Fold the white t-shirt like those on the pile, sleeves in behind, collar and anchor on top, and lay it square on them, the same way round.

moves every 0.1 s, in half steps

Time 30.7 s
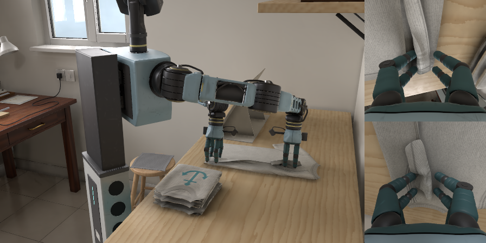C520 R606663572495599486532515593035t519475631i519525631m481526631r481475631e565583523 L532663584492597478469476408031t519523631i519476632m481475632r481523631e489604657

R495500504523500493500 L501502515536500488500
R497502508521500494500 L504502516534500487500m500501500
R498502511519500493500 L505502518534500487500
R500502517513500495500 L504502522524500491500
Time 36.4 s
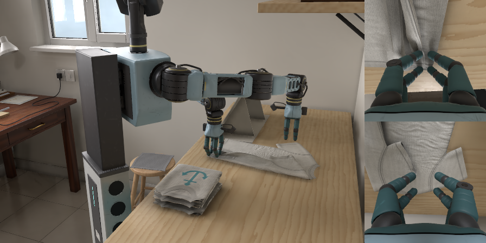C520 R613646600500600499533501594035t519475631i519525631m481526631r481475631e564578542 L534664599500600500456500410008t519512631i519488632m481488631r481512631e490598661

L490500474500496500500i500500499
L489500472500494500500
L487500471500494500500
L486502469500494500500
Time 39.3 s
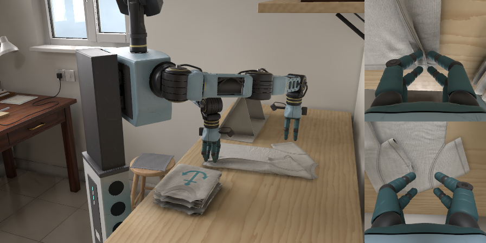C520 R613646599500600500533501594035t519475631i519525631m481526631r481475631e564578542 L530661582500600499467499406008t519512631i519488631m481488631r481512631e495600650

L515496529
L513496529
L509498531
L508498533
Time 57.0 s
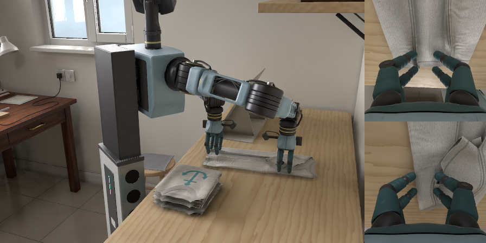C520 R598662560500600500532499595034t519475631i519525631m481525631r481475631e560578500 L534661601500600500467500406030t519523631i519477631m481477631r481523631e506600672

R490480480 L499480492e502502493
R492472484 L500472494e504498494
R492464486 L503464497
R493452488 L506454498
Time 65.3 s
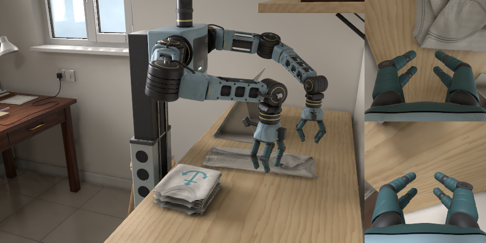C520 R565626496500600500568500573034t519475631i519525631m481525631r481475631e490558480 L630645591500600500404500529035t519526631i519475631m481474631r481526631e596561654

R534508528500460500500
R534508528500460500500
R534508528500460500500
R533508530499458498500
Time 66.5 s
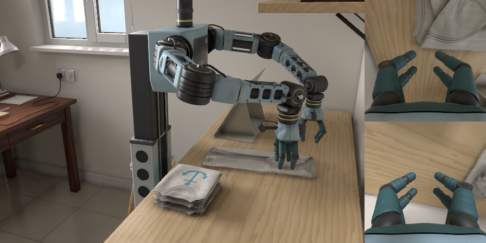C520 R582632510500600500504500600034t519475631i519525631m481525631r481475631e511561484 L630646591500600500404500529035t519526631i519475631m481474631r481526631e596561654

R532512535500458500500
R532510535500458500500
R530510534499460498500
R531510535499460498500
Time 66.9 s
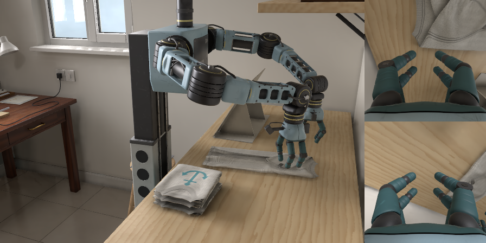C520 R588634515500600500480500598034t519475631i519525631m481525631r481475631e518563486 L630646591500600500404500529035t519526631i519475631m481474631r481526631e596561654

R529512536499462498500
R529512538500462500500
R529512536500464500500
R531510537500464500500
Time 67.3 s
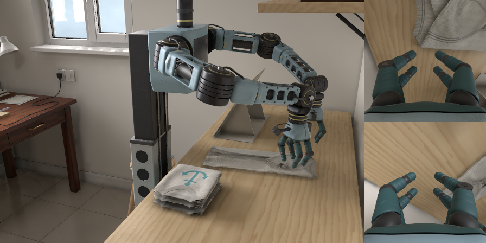C520 R593636521499600500460499591034t519475631i519525631m481525631r481475631e524564490 L630646591500600500404500529035t519526631i519475631m481474631r481526631e596561654

R531510537499464498500
R531512537499464498500
R529512538499464498500
R529512538500464500500e542502531
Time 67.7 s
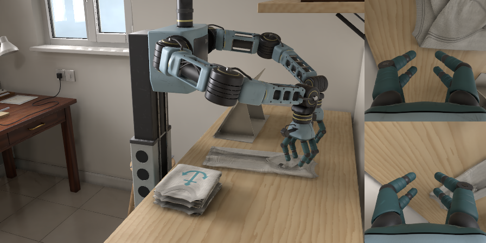C520 R599638527500600500441500581034t519475631i519525631m481525631r481475631e530566494 L630646591500600500404500529035t519526631i519475631m481474631r481526631e596561654

R530512540500464500500
R532512539500464500500
R533512541499464498500
R531512542499464498500
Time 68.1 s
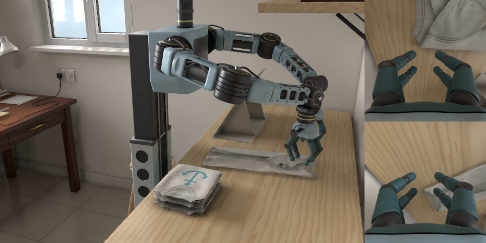C520 R604640533499600500426500567034t519475631i519525631m481525631r481475631e537566500 L630646591500600500404500529035t519526631i519475631m481474631r481526631e596562654

R529514543499464498500
R528514541500464500500
R531514542500464500500
R531512542500464500500
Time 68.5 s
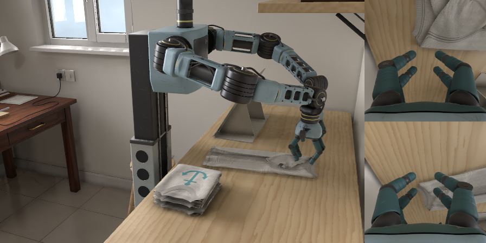C520 R610643540499600500414499550034t519475631i519525631m481525631r481475631e542568506 L630646591500600500404500529035t519526631i519475631m481474631r481526631e596562654

R530512544501464497500
R529514543501464497500
R526514541499466498500
R520508529499476498500
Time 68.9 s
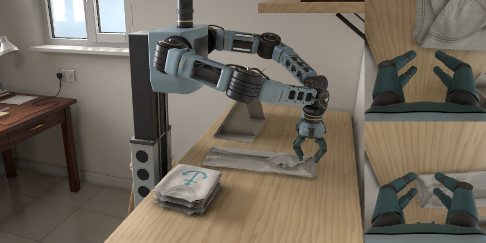C520 R615645547499600500405499532034t519475631i519525631m481525631r481475631e547570514 L630646591500600500404500529035t519526631i519475631m481474631r481526631e596562654

hold
R502500506
hold
hold
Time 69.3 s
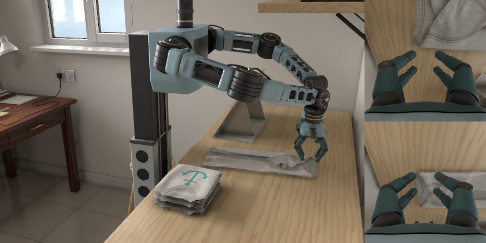C520 R616646548500600500404500529034t519475631i519525631m481525631r481475631e548571516 L630646591500600500404500529035t519526631i519475631m481474631r481526631e596562654

hold
hold
hold
R497498497 L497498499
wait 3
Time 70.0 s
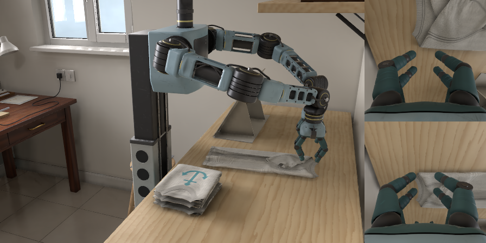C520 R616646548500600500404500529034t519475631i519525631m481525631r481475631e548571516 L630645591500600500404500529035t519526631i519475631m481474631r481526631e596562654

L496500501
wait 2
R494520502501500502500 L495520504501500502500
R493542503 L491542505
R491558504501500504500 L489558506501500504500
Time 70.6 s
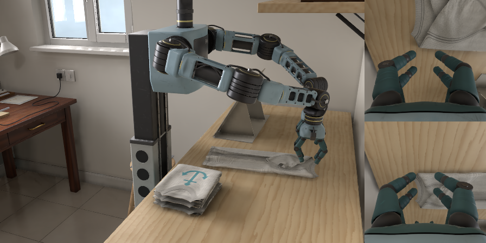C520 R615648548499600500404499529034t519475631i519525631m481525631r481475631e548572517 L630648591499600500404499529035t519526631i519475631m481474631r481526631e596563653

R493560503501500504500 L488558509
R493552503501500504500 L490552508500500504500
R495544504501500504500 L493544505
R494536502 L493536503
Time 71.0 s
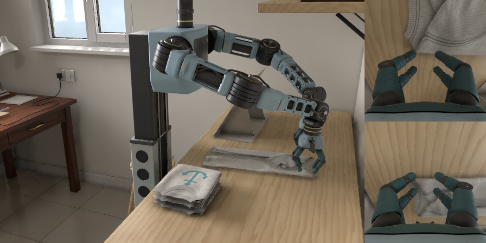C520 R614658548497600501404497529034t519475631i519525631m481525631r481475631e549577521 L629658592497600501404497529035t519526631i519475631m481474631r481526631e595569651

R496530501 L496530501
R496526500 L497526503
R496522501e505506518 L498522501
R496516501 L496518501
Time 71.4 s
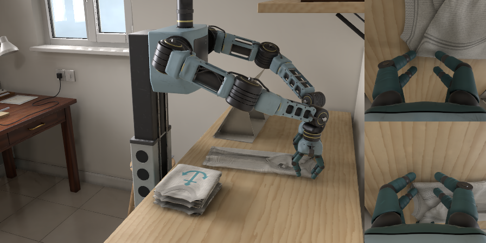C520 R614663548496600501404496529034t519475631i519525631m481525631r481475631e549579523 L628663593497600501404497529035t519526631i519475631m481474631r481526631e594572650

R496512501 L496512501
R497506499 L496506501
hold
hold
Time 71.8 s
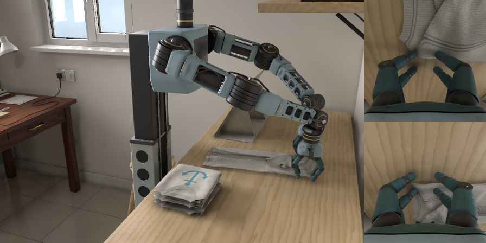C520 R614664548496600501404496529034t519475631i519525631m481525631r481475631e549579524 L628664593497600500404497529035t519526631i519475631m481474631r481526631e593573649

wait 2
R496500501 L498500501
R496502501 L498502501
R496504501 L498504501
R497504499 L498506501
R497506499 L496506501i500499500
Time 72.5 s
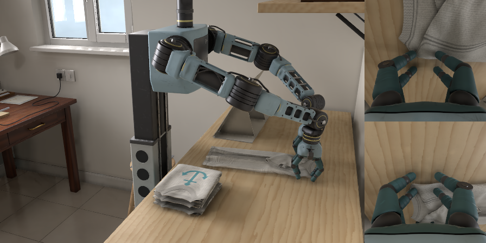C520 R614665549496600501404496529034t519475631i519525631m481525631r481475631e549580525 L628665593497600500404497529035t519526631i519475631m481474631r481526631e593573649

R498506501 L496506501
R496506501 Lt500499500
hold
hold
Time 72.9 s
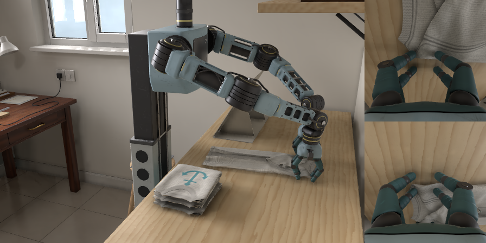C520 R614665549497600501404496529034t519475631i519525631m481525631r481475631e549580525 L628665593497600500404497529034t519525631i519475631m481474631r481526631e593573649

hold
Lt500500501i500499500
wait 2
Rt500505500i500495500m500496500r500504500 Lt500495500i500504500m500505500r500495500
R494504502 L496504501
R493504503t500505500i500495500r500504500 L494504502t500494500m500505500r500495500
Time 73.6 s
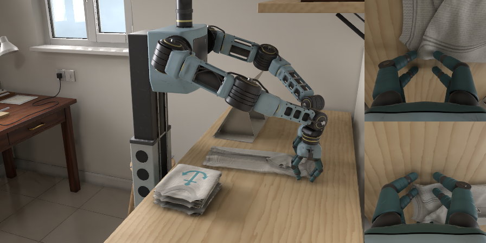C520 R614665549496600502404496529027t519479631i519522631m481523631r481477631e549580525 L628665593496600500404497529028t518522631i519477631m481478631r481522631e593574649

R492504501t500505500i500495500m500496500r500504500 L493504503t500494500i500504501m500505500r500495500
R492504501t500505500i500495500m500496500r500504500 L493502503i500504501m500505500r500495500
R492504501t500505500i500495500m500496500r500504500 L493504503502500499500t500494500i500504500m500505500r500495500
R490504502t500505500i500495500r500504500 L493504503t500494500i500505500m500505500r500495500
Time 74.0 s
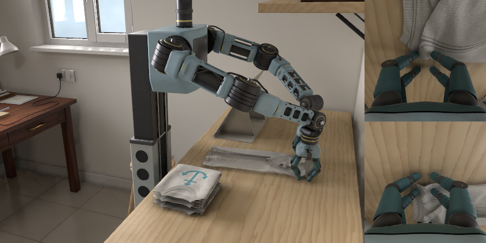C520 R613665549496600502404496529016t519485631i519516631m481519630r481480631e549580524 L627665593497600500404497529020t518517631i519481631m481483631r481517631e593573650

R490504502t500505500i500495500m500497501r500504501 L491504504t500494500i500506500m500505500r500495500
R490502502t500505500i500495500m500497501r500504500 L491504504t500494500m500505500r500495500
R491502504t500505500i500495500m500502501r500504500 L491504504t500494500i500506500m500505500r500495500
R490504502t500505500i500495500r500505500 L493504505t500494500i500506500m500505500r500495500
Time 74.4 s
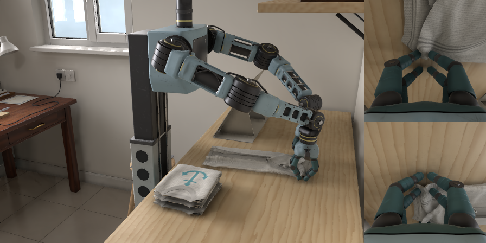C520 R612665549497600502404496529004t519491631i519511631m481516631r481483631e548580523 L626665593497600501404497529010t518512632i519485632m481489631r481511631e593573650

R490504502t500505500i500495500r500505500 L493504505t500500499i500506500m500505500r500495500
Rt500505500i500495500r500505500 L493504505i500506499m500505500r500495500
Rt500505500i500495500r500505500 Li500507499m500505500r500495500
Rt500506500i500495500r500505500 Li500507499m500505500r500495500
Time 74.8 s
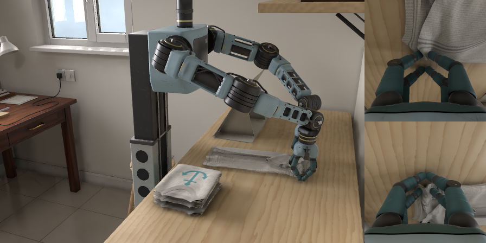C520 R611665549497600502404496529000t519495632i519508632m481517630r481488631e548580522 L625665593497600500404497529006t518512630i519489632m481493632r481507632e594572651

Ri500494499r500505500 Lm500506500r500494500
Rt500505499i500492499r500505500 L496504501t500501500i500506499m500507499r500493499
Rr500506499 Lt500496499i500509496m500510495r500490495
Rr500506499 Lt500485494i500523487m500524485r500475485
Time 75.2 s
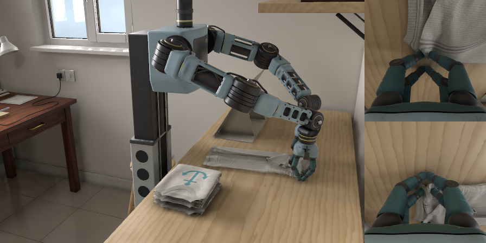C520 R611665550497600501404496529000t519495633i519507634m481519631r481492631e548580522 L625665593497600500404497529004t518512630i519492631m481494633r481506633e594572651

Lt500477488i500534476m500535473r500464473
Rr500505500 Lt500476486i500536473m500537470r500462470
Rr500505500 Lr500463470
Rr500506500
Rt500510496i500486494m500492498r500509496
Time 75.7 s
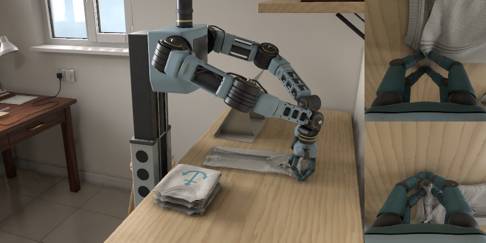C520 R611665550496600501404496529000t519495633i519507634m481520631r481495632e548580522 L625665593497600501404497529001t518511630i519493631m481495632r481505632e594573651

Rt500519489i500471483m500477490r500522486
Rt500527482i500460471m500465481r500532475
Rt500529480i500458467m500464479r500533473
Rm500465479
Rt500527481
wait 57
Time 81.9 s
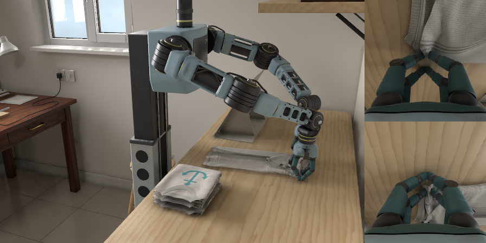C520 R611665550496600501404496529000t519498632i519507633m481516630r481498630e548580522 L625665593497600501404497529001t518511630i519493631m481495632r481505632e594573651

R494496500499500498500 L495494504
R492488501 L491486505501502497500
R490478502499500496500 L488478507
R488472502499500496500 L486472508500500496500
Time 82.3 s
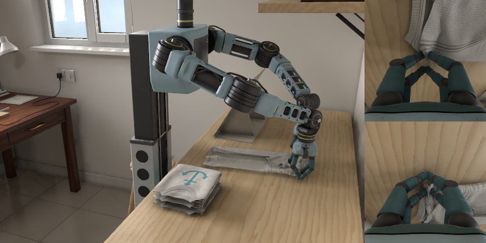C520 R610664550497600501404497529000t519498632i519507633m481516630r481498630e547579520 L624663594498600501404498529001t518510630i519493631m481495632r481505632e594571653

R488470502498500494500 L484470508499500496500
R488472502 L485472506499500496500
R492482501 L491480504
hold
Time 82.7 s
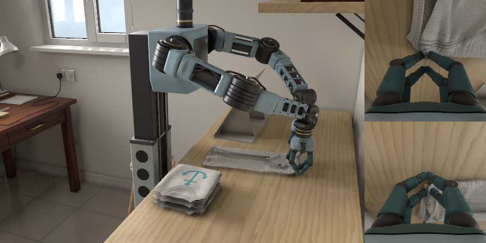C520 R609660550500600500404500529000t519498632i519507633m481516630r481498630e546577516 L622659595500600500404500529001t518510630i519493631m481495632r481505632e595568656

R498496501
hold
hold
L496498501
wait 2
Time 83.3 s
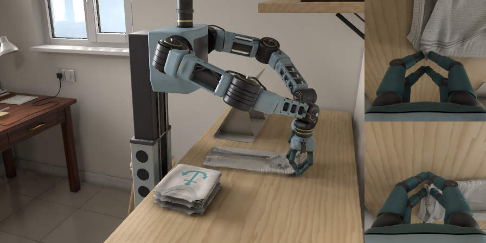C520 R609659550499600500404499529000t519498632i519507633m481516630r481498630e546577516 L622659595499600500404499529001t518510630i519493631m481495632r481505632e595567657

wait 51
R494486500499500496500 L494486502499500498500
R490472502 L489474504498500494500
R484458504497500493500 L481460505497500493500
R479452506497500493500 L475452507497500493500
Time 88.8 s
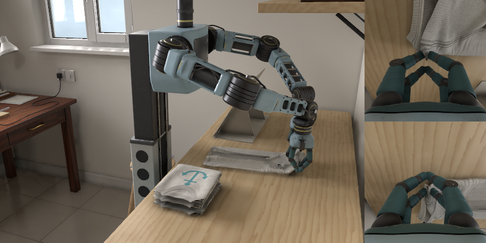C520 R608656550502600499404502529000t519498632i519507633m481516630r481498630e545575513 L621656595502600499404502529001t518510630i519493631m481495632r481505632e596565659

R473446508496500491500 L471446509499500492500
R469442509496500491500 L467444510498500490500
R466442511498500490500 L464444512496500491500
R464442512498500490500e484468468 L460444513496500491500
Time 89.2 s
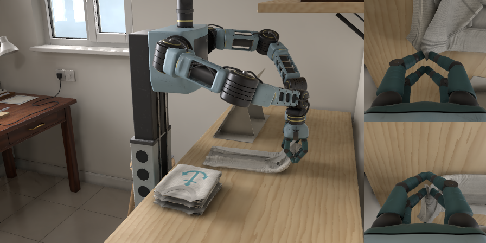C520 R604647552508600497405508529000t519498632i519507633m481516630r481498630e542571507 L616647596507600498405508529001t518510630i519493631m481495632r481505632e597558665

R459444511496500491500 L457444512496500491500
R457448512496500491500 L456446513496500491500
R456452513497500493500 L456452514497500493500
R456458513497500493500 L456458514497500493500
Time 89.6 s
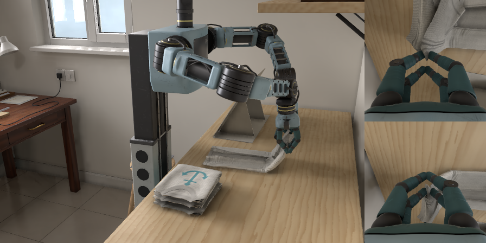C520 R597638554513599496405514529000t519498632i519507633m481516630r481498630e539566502 L610638598513599495405514529001t518510630i519493631m481495632r481505632e596553671

R459464511498500494500 L460464513500500494500
R464472512498500494500 L466470511500500494500
R475482507 L475480507
L486490503499500498500
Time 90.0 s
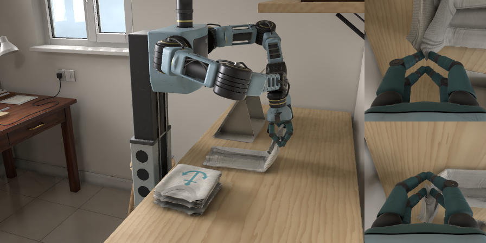C520 R592633555517598494406518528000t519498632i519507633m481516630r481498630e536564499 L604633600517598495406518529001t518510629i519493631m481495632r481505632e595550674

R494496502
hold
hold
hold
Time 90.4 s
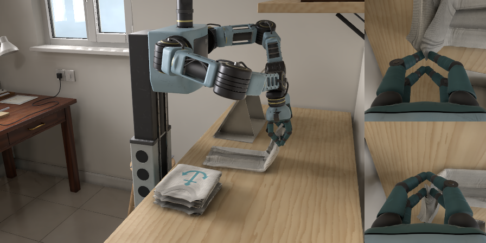C520 R591633555517598494406518528000t519498632i519507633m481516630r481498630e536563499 L604633600517598494406518529001t518510629i519493631m481495632r481505632e595550674

hold
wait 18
B498500500
B488500500
B473499500
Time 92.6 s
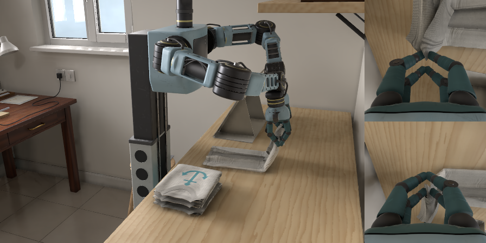C520 R589633556516599495406517528000t519498632i519507633m481516630r481498630e535563499 L602633601516599495406517529001t518510629i519493631m481495632r481505632e594550675

B458498499
B447498499
B441498499
L496498501 B441498499
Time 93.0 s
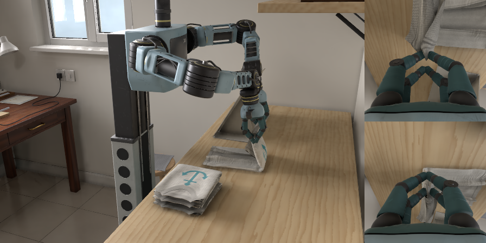C520 R566632563517598494406518529000t519498632i519507633m481516630r481498630e515563505 L578632607517598494406518529001t518510629i519493631m481495632r481505632e574549681

B447498499
B457499500
B471499500
B486500500
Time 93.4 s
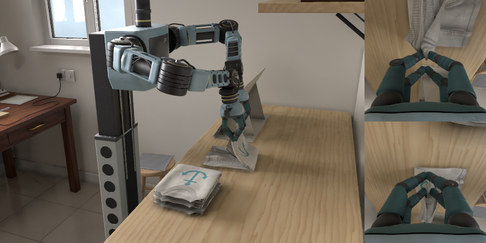C520 R550632567517598494406518529000t519498632i519507633m481516630r481498630e497564511 L563632612517598494406518529001t518510629i519493631m481495632r481505632e557550685

hold
hold
R502500499
hold
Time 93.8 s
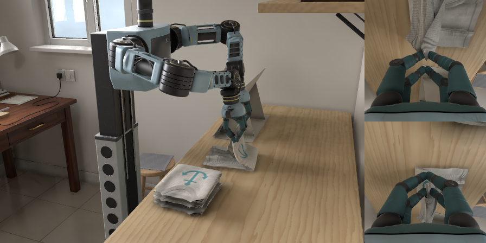C520 R552633567517598494406517529000t519498632i519507633m481516630r481498630e497564511 L565633612516599495406517529001t518510629i519493631m481495632r481505632e556550686

hold
hold
hold
hold
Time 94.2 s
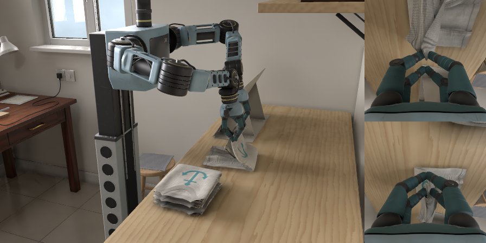C520 R551633567517598494406518529000t519498632i519507633m481516630r481498630e496563511 L564633612517598494406518529001t518510629i519493631m481495632r481505632e556550686

hold
hold
hold
hold
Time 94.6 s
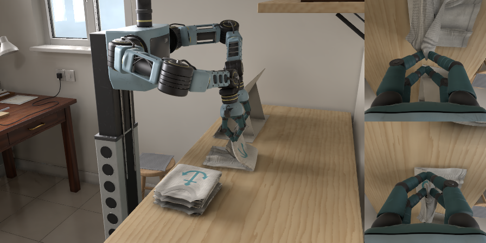C520 R551633567517598494406518529000t519498632i519507633m481516630r481498630e496563511 L564633612517598494406518529001t518510629i519493631m481495632r481505632e556550686

hold
hold
hold
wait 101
R491506504499500496500 L491506504499500496500
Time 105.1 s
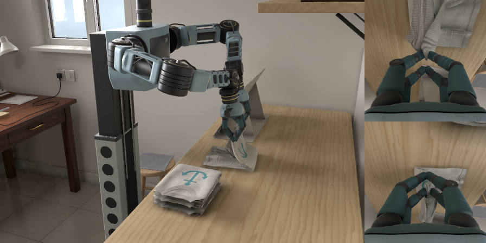C520 R551633567517598494406518529000t519498632i519507633m481516630r481498630e496563511 L564633612517598494406518529001t518510629i519493631m481495632r481505632e556550686

R483512506498500494500 L483512506498500494500
R474520510497500493500 L474520510496500491500
R470524511496500491500 L470524511496500489500
R466528513496500489500 L466528513496498489500
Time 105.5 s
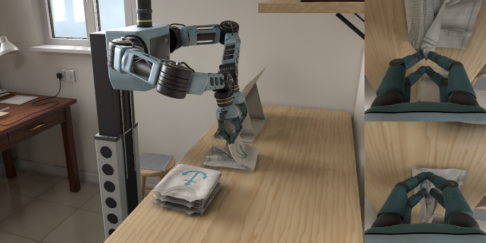C520 R548636569521597493407523528000t519498632i519507633m481516630r481498631e496565510 L560636613522597493407523528001t518510629i519493631m481495632r481505632e556551687

R466532513495500487500 L466532513495498487500
R466538513494500485500 L466538513495498487500
R464542513496500484500 L464542513494500485500
R464546513496500484500 L464544513494500485500
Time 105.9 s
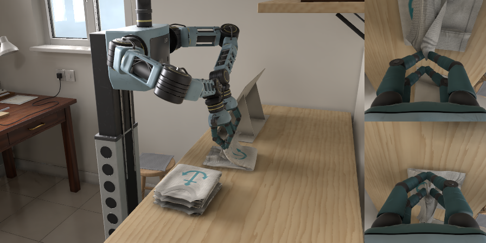C520 R543642571529595490409531527000t519498632i519507633m481515629r481498631e494568510 L555642615529595490409531527000t518510629i519493631m481495632r481505632e556554687

R464546512496500484500 L464546513494500485500
R466548511494500485500 L466548511494500485500t500478488
R467548510495500487500 L469548509494500485500
R471548509495500487500 L471548509494500485500
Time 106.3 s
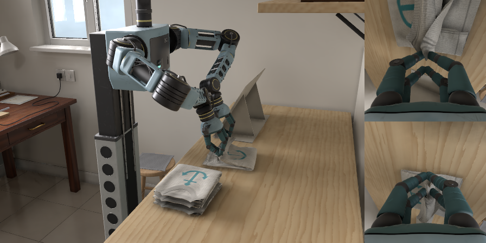C520 R537650572537592487412539527000t519498632i519507633m481515629r481498631e493574511 L550650617537592487412539526000t518510629i519493631m481495632r481505632e556561685

R473546508495500487500 L473544508495500487500
R475542507495500487500 L475542507495500487500
R479538506495500487500 L479538506495500487500
R482534505495500487500 L482536505498500488500
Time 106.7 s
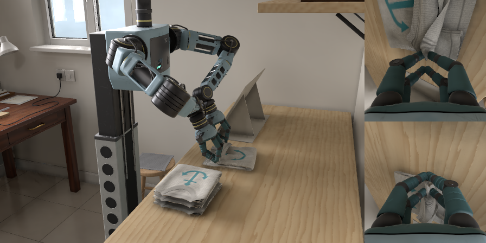C520 R534657573544589485415546525000t519498632i519507633m481515629r481497631e493579513 L547657618544589485415546525000t518510629i519493631m481495632r481505632e555568683

R485530506496500489500 L487530505498500490500
L491520504
Rm500467480 L494510502499500496500
hold
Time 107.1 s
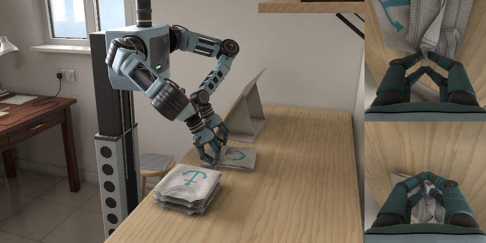C520 R533660574547587483417550525000t519498632i519507633m481515629r481497631e492582515 L546661618547587484417550524000t518510629i519493631m481495632r481505632e555572681

R497500499
hold
hold
R498500501
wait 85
Ri500459468
R497498499501498502500t500521486i500464474m500472485r500528479 L498498501501500502500t500483491i500530479m500531477r500469477
R497498499501498504500t500499496i500488491m500490496r500505494 L498496501501502504500t500500498i500507493m500507492r500493492
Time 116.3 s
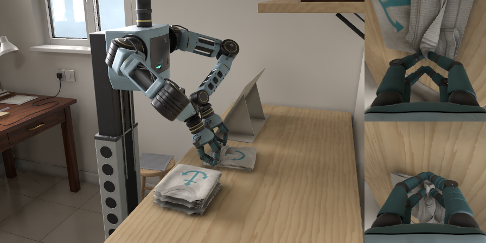C520 R533661574547587484417550525000t519498632i519507633m481515629r481497631e492582514 L546661618547587484417550524001t518510629i519493631m481495632r481505632e555572681

R497496499502500506500t500477499i500518497m500512501r500477500 L498496501502502506500t500518502i500481500m500479499r500520499
R498496501503500507500t500473500i500527498m500519502r500470500 L499496503503502507500t500524502i500473501m500471500r500529500
R500496500505500507500i500528500m500523502r500467500 L500496500503500507500t500525502i500469501
R500496500504500509500t500485500m500514501r500481500 L500494500503500507500t500512500i500482500
